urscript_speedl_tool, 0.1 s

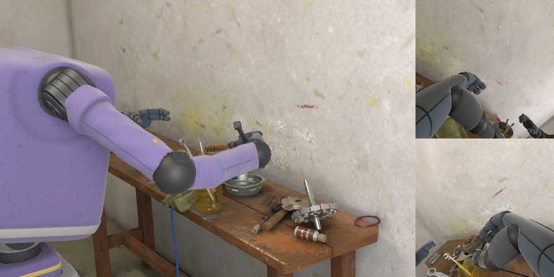R 53 526 1834, -63 26 73, 75 -5 66, 30, tips 17 17 106, 26 63 107, 7 63 107. L -204 521 2139, 59 -1 -81, -81 2 -59, 83, tips 17 11 104, 26 -92 107, 7 -92 107. Camera 1369, -1 27 96, 100 6 0

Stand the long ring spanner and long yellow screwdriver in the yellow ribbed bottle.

halt
